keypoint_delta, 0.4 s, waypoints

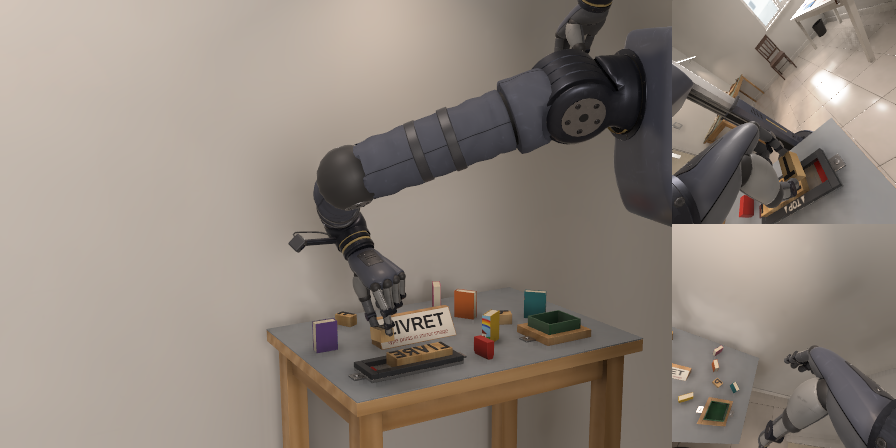R 435 38 1528, 0 100 0, -15 0 99, 96, tips 15 -12 123, 21 106 124, 4 106 125, -13 107 122, -28 104 102. L 67 455 1351, 18 98 -6, -44 14 89, 21, tips 15 -22 124, 16 -71 125, 6 -45 63, -10 -43 56, -22 -41 51. Camera 1340, -1 20 98, 100 3 0

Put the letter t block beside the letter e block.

R500501500 L500536499506498485494502511t501484496i502517496m500500500r500500500l501501500
